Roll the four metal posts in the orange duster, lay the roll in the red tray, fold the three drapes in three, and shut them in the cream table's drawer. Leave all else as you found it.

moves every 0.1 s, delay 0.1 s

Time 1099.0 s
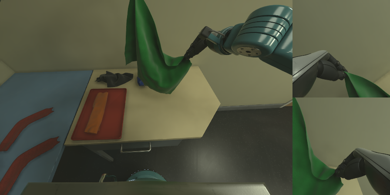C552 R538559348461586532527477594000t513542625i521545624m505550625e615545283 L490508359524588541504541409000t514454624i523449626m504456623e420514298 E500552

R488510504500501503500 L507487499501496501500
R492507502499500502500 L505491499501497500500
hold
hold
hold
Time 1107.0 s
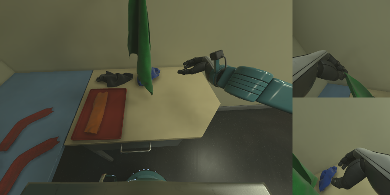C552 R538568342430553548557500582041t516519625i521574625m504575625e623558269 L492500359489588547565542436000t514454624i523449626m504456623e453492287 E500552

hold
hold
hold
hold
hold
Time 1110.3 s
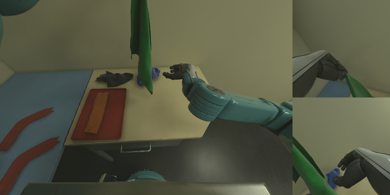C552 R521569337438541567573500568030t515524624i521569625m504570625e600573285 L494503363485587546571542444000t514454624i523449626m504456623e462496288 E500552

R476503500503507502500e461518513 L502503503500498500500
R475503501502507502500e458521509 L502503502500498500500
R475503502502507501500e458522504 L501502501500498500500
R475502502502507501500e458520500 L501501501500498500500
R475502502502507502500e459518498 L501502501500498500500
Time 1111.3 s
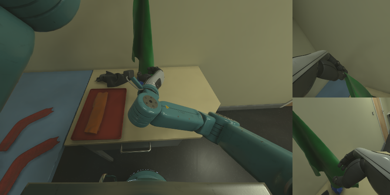C552 R496572339456532584588499547030t515524624i521569625m504570625e559590286 L495505365481587545575542450000t514454624i523449626m504456623e470499286 E500552

R489501501501503501500e484505494 L501501500500499500500
R494500500e489504495
R497500500e495503497 L500500500
R499501500501500500500
hold
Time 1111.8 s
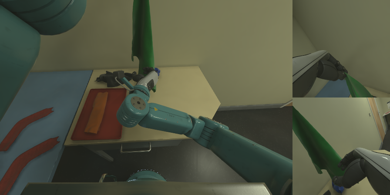C552 R493572339457531585589500545030t515524624i521569625m504570625e554592283 L495505365481587545576542450000t514454624i523449626m504456623e471500286 E500552

hold
hold
hold
hold
hold
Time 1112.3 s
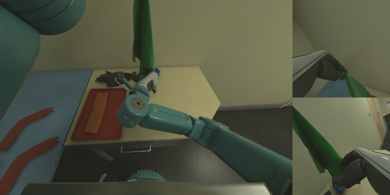C552 R493572339457531585589499545030t515524624i521569625m504570625e554592283 L495505365481587545576542450000t514454624i523449626m504456623e471500286 E500552

hold
hold
hold
hold
hold
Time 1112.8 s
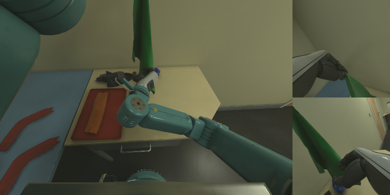C552 R493572339457531585589499545030t515524624i521569625m504570625e554592283 L495505365481587545576542450000t514454624i523449626m504456623e471500286 E500552

hold
hold
hold
hold
hold
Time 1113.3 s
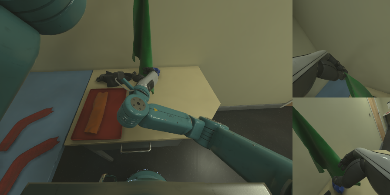C552 R493572339457531585589499545030t515524624i521569625m504570625e554592283 L495505365481587545576542450000t514454624i523449626m504456623e471500286 E500552

hold
hold
hold
hold
hold
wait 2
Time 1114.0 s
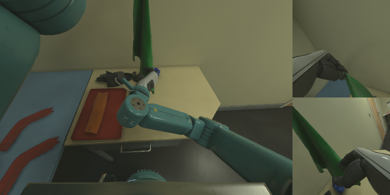C552 R493572339457531585589499545030t515524624i521569625m504570625e554592283 L495505365481587545576542450000t514454624i523449626m504456623e471500286 E500552

hold
hold
hold
hold
hold
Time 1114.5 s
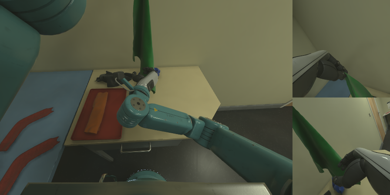C552 R493572339457531585589499545030t515524624i521569625m504570625e554592283 L495505365481587545576542450000t514454624i523449626m504456623e471500286 E500552

hold
hold
hold
hold
hold
hold
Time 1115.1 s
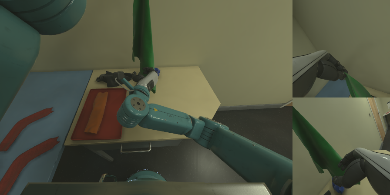C552 R493572339457531585589499545030t515524624i521569625m504570625e554592283 L495505365481587545576542450000t514454624i523449626m504456623e471500286 E500552

hold
hold
hold
hold
hold
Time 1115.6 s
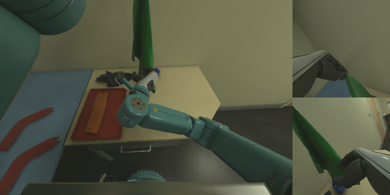C552 R493572339457531585589499545030t515524624i521569625m504570625e554592283 L495505365481587545576542450000t514454624i523449626m504456623e471500286 E500552

hold
hold
hold
hold
hold
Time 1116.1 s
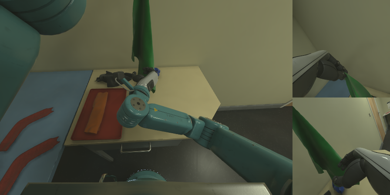C552 R493572339457531585589499545030t515524624i521569625m504570625e554592283 L495505365481587545576542450000t514454624i523449626m504456623e471500286 E500552

hold
hold
hold
hold
hold
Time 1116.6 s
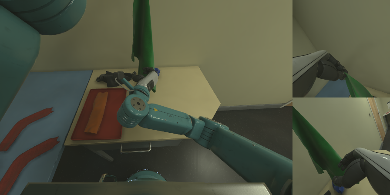C552 R493572339457531585589499545030t515524624i521569625m504570625e554592283 L495505365481587545576542450000t514454624i523449626m504456623e471500286 E500552

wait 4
R499499503
R497499505500501500500e493501497
R494498509e490499499
R491498512500502501500e491493506
R490498515e493486513
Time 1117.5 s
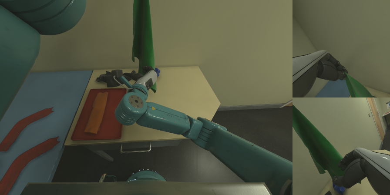C552 R491571342458531586590499544030t515524624i521569625m504570625e551591284 L495505365481587545576542450000t514454624i523449626m504456623e471500286 E500552

R490498516501502501500e494483514
R491498516e495482513
R492498515500501500500e496483513
R494499514500501500500e498483512
R495500515e499484511
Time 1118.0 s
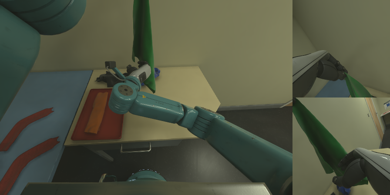C552 R486570351461529587591500541030t515524624i521569625m504570625e548581291 L495505365481587545576542450000t514454624i523449626m504456623e471500286 E500552

R495500515501500501500e499484510
R495500514e498485509
R495500513500500500500e497486508
R496500512500501500500e496488506
R497499509e497491505
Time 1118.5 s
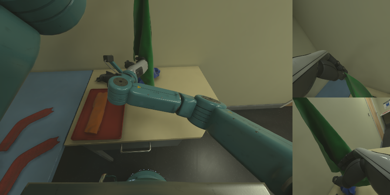C552 R484570358461528588592500540030t515524624i521569625m504570625e547574296 L495505365481587545576542450000t514454624i523449626m504456623e471500286 E500552

R498499506e499493504
Re500496502
R500500501
hold
hold
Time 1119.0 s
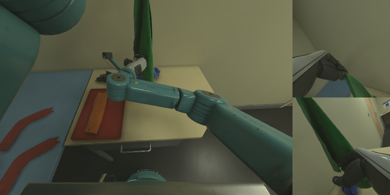C552 R483570361462528588592500540030t515524624i521569625m504570625e546572296 L495505365481587545576542450000t514454624i523449626m504456623e471500286 E500552

hold
hold
hold
hold
hold
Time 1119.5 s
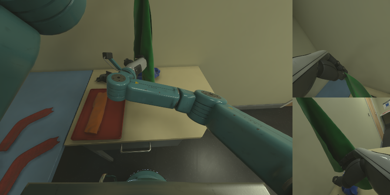C552 R483570361462528588592500540030t515524624i521569625m504570625e546572296 L495505365481587545576542450000t514454624i523449626m504456623e471500286 E500552

hold
hold
hold
hold
hold
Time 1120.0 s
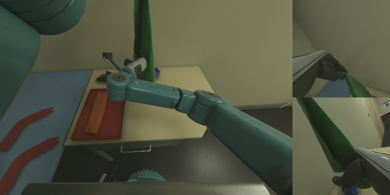C552 R483570361462528588592500540030t515524624i521569625m504570625e546572296 L495505365481587545576542450000t514454624i523449626m504456623e471500286 E500552

R500500501t500503500i500497500m500497500
R500500502t500505500i500495500m500495500e501494503
R500500503e502491505
R501500503t500504500i500495500m500495500e502492504
R501500503t500504500i500495500m500495500
